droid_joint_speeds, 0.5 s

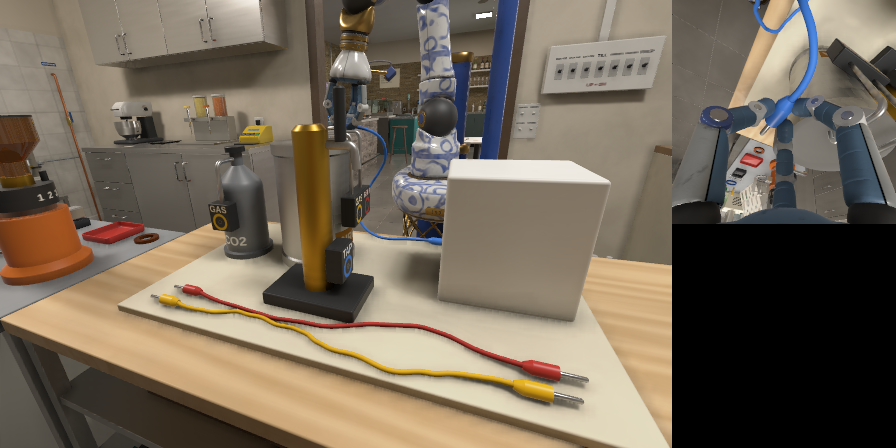R joints -38 -8 -56 116 -15 66 -16, 364 -164 1082, 1 -14 -99, 100 7 1, 17, tips 0 -19 146, 15 8 145, -12 8 145. Torso joints 519. Base. Camera 1065 135 1114, -85 -41 -34, -42 91 -4

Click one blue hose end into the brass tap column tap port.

[-0.16, 0.16, 0.45, 0.10, 0.12, 0.02, 0.55, 0.99, 0.000, 0.008, -0.008, -0.015, -0.008, -0.009, 0.013, -0.010, -0.011, 0.000, 0.000, 0.000, 0.000]
